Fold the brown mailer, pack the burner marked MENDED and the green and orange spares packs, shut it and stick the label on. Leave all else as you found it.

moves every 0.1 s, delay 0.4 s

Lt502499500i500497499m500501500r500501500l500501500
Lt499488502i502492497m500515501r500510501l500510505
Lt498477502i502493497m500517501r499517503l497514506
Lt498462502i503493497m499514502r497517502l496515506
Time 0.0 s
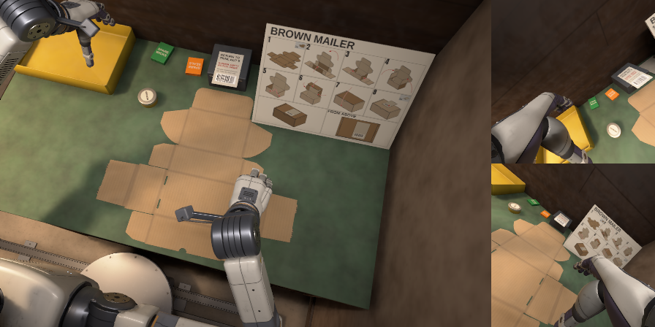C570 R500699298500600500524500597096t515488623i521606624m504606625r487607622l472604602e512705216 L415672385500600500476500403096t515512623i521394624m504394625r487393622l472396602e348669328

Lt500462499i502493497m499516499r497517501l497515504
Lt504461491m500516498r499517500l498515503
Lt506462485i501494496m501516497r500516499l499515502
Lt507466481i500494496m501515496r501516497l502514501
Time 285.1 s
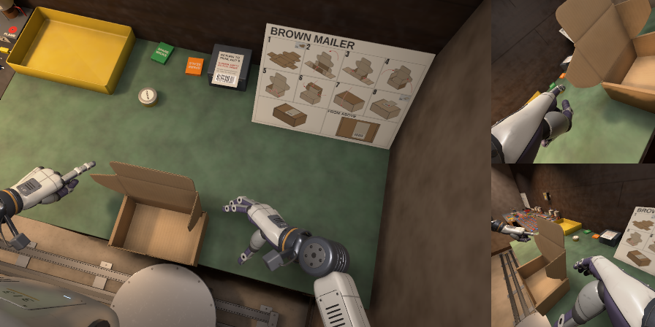C570 R496698280438576481471500596096t515488623i521606624m504607625r487606622l472604602e549640189 L389721307511598513439517423000t526416587i527357597m505466570r492470566l482472570e326678213

Lm500497497r499497497
Lr499497497l500498497
Ll500498497
Ll500498497
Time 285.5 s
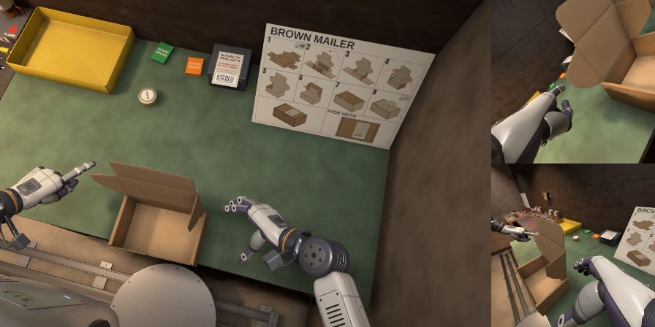C570 R496698280438576481471500596096t515488623i521606624m504607625r487606622l472604602e549640189 L389721307511598513439517423000t526416587i527357597m505462566r491466562l482470565e326678213

Ll500498497
Ll500498497
Ll500498497
Ll500498497
Ll500497497
hold
Ll500498498
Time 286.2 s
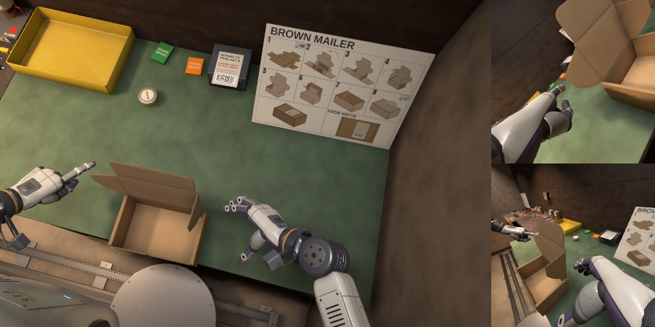C570 R496698280438576481471500596096t515488623i521606624m504607625r487606622l472604602e549640189 L389721307511598513439517423000t526416587i527357597m505460564r490462558l480466559e326678213

hold
R498498504500502501500t500514501i500485501m500490500r500491500l500493504
R492494512498508504500t500517501i500483501m500488500r500488500l500491505
R486490519497513507500i500485501m500488500r500489500l500491504
R484489522496515508500t499512500i500487500m500488500r500489500l500490504
R484488523496516508500t499514500i500487500m500488500r500489500l500492502
R485488523496516507500t500514500i500488500m500488500r500489500l500484502
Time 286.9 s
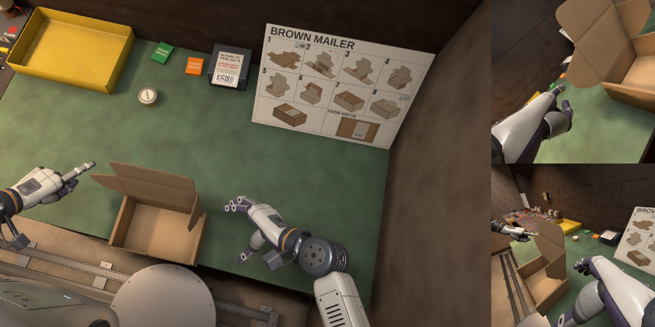C570 R496697280437576482472500596096t515491624i521602625m504604625r487604622l472603603e549640189 L389721307511598514439517423000t526416587i527357597m505460564r490462558l479463554e326678213

R484488522496515508500t500512500i500488500m500488500r500489500l500487500
R484489522496515508500t500509500i500489500m500488500r500488500l500489500
R484490520496515507500t500508500i500495500m500488500r500488500l500490500
R484494516497512506500t500502500i500496500m500493500r500489499l500495500
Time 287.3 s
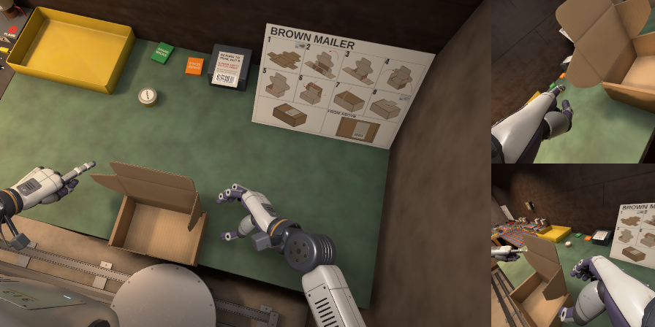C570 R489693289427568492492504600059t515510624i521581625m504588625r487588622l472590609e551640193 L389721307511599513439517423000t526416587i527357597m505460564r490462558l479462554e326678213

R483500512498508505500t500502500m500495500r500494499l500495500
R483506507i500499500m500499500r500496500
R483510504500502500500t501512497i500494498m500497499
R483512502t500502500i500499500m500499500
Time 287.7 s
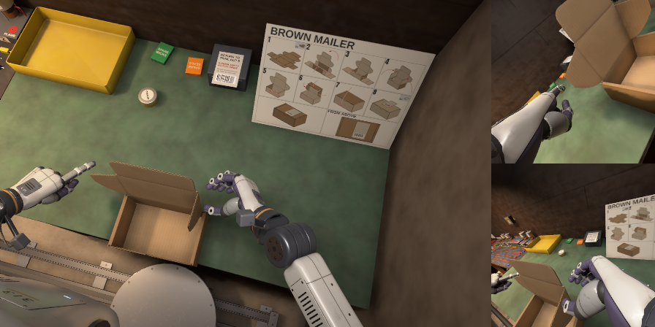C570 R482688299420560505513510599032t515523624i521568625m504573625r487574622l472574609e552642199 L389721307511599513439517423000t526416587i527357597m505460564r490462558l479462554e326678213

R483512502t501511497i500494499m500496499
R484512502t500499501i500502501m500500501
R483512502t500497501m500500501
R483512502
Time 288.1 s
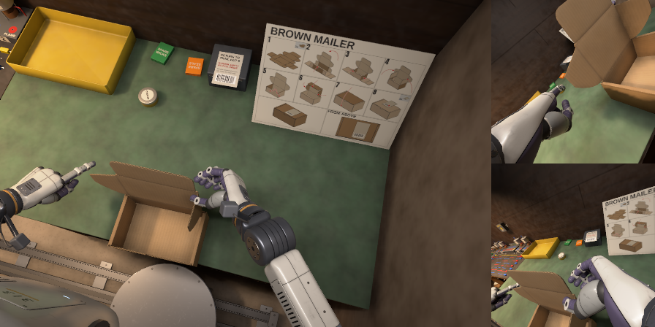C570 R474689303418557510520513597025t515527624i521566625m504568625r488567622l472569609e546655200 L389721307511599514439517423000t526416587i527357597m505460564r490462558l479462554e326678213

R486510502
R492506501i500501500
Rt500499500m500500499
hold
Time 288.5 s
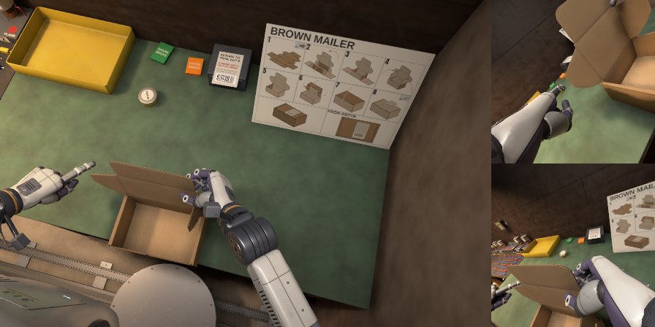C570 R467695303418557510521512597019t515531624i521565625m504567625r488567622l472569609e539665200 L389721307511599513439517423000t526416587i527357597m505460564r490462558l479462554e326678213

hold
hold
hold
R500499500
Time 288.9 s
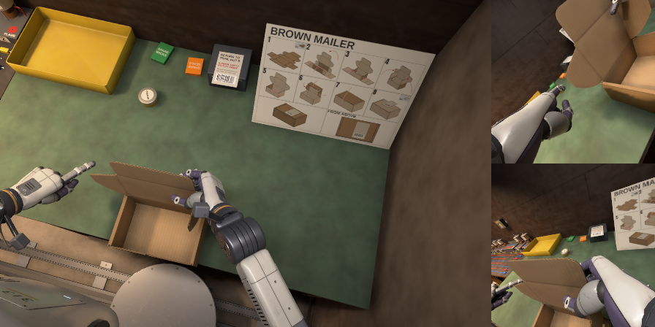C570 R463697304418557510521512597024t515528624i521566625m504567625r488567622l472569609e535669201 L389721307511598514439517423000t526416587i527357597m505460564r490462558l479462554e326678213

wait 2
Rt500503500i500497500m500497500r500496500l501496500
Rt500505500i500496500m500496500r500494500l501494500
Ri500496500m500496500r500494500
Rt500504500i500496500m500496500r500494500l500495500
Rt500504500i500496500m500496500r500494500l500495500
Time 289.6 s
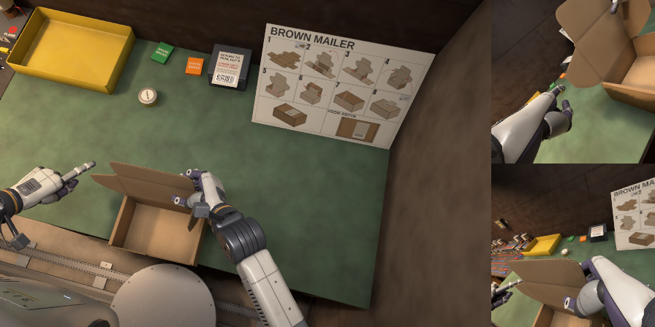C570 R463697304418557510521512597024t515527624i521566625m504567625r488567622l472569609e535669201 L389721307511598513439517423000t526416587i527357597m505460564r490462558l479462554e326678213

Rt500504500i500495500m500496500r500494500l500495500
Rt500504500i500495500m500496500r500494500l500495500
Rt500504500i500495500m500496500r500495500l500495500
Rt500504500i500495500m500496500l500495500
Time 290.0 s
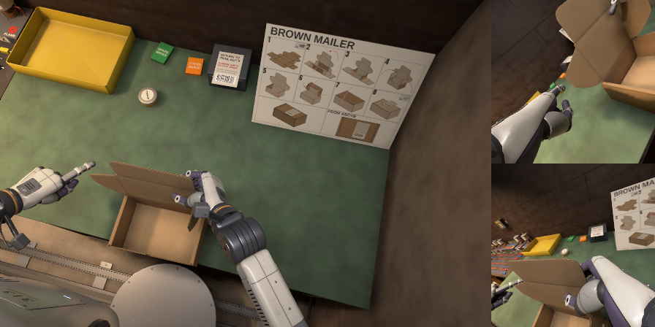C570 R463697304418557510521512597015t515532624i521562625m504562625r487560622l473563609e535669201 L389721307511598513439517423000t526416587i527357597m505460564r490462558l479462554e326678213

Rt500499500i500495500m500496500r500499499
Ri500496500m500495500
Rt500502499m500498500r500498499l500498500
Rt501515496i499494498m500499499l500497500
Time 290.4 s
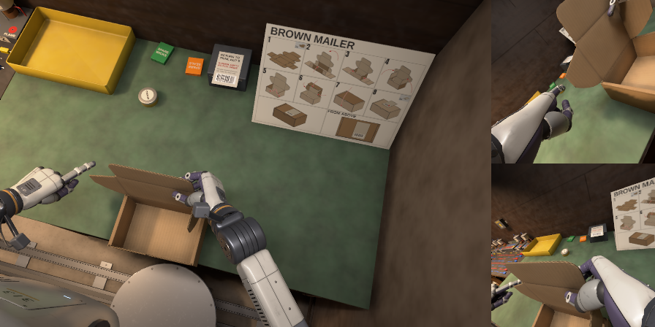C570 R463697304418557510521512597005t515537624i521556625m504557625r487553622l472556609e535669201 L389721307511599513439517423000t526416587i527357597m505460564r490462558l479462554e326678213

Rt503529489i499487494m500496497r501497499
Rt505539479i498480489m501492495r501494497l501497499
Rt505536480i498479488m501491495r501493497
Rt504536480i497477488m501490495r501494497l501497499
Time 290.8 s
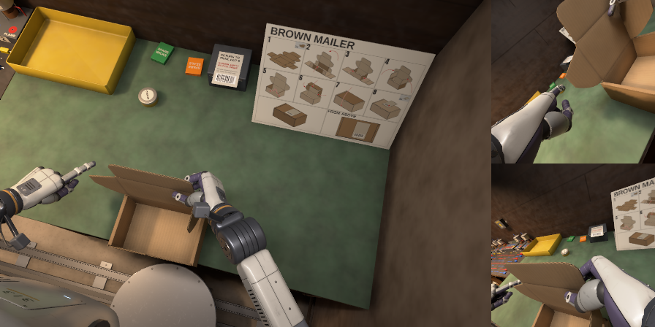C570 R463697304418557510521512597001t515535625i521552626m504552625r487552622l472553609e535669201 L389721307511598513439517423000t526416587i527357597m505460564r490462558l479462554e326678213

Ri497476488l500499500
hold
Rr501496498l501499500
R500501499
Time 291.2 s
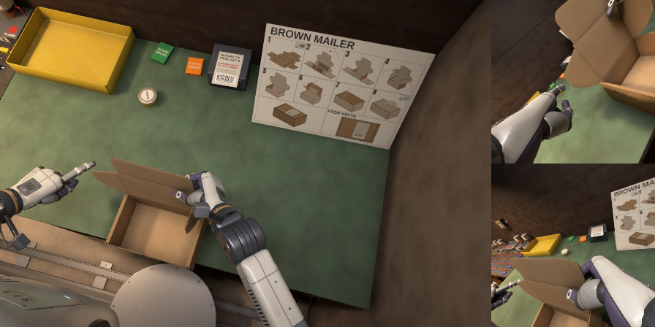C570 R463697304418557510520512597000t516541624i522553626m505552624r487551621l473550609e535669201 L389721307511598513439517423000t526416587i527357597m505460564r490462558l479462554e326678213

R500503499
R499504498
R499504497
R498505495 L504499498500505500500
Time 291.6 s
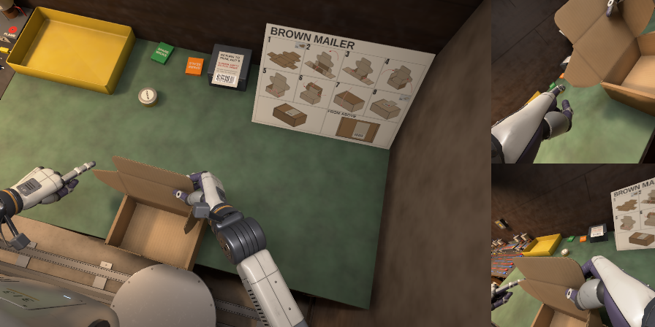C570 R463697304418557510521512597000t516541624i521553626m505552624r488550621l473549609e535669201 L389721307511598513439517423000t526416587i527357597m505460564r490462558l479462554e326678213

R498506494 L508498496500511500500
L507498493500509500500
L503498490500504500500
L502498488
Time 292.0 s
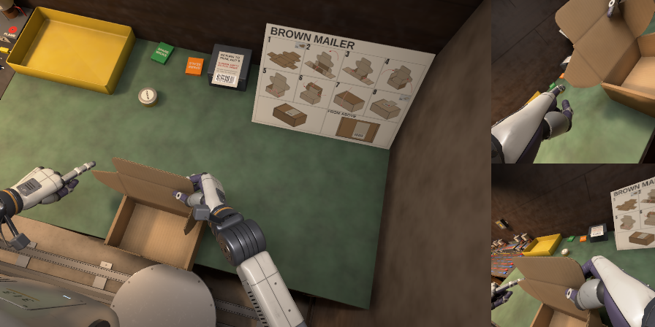C570 R463698303418557511521512597000t517541624i522553626m505552624r488550621l473549609e535669200 L390721307511598513439517423000t526416587i527357597m505460564r490462558l479462554e326678213

L503499486i501499499
L504499485i503499499
R499506498 L506499483i507499498
L508499483i511500499
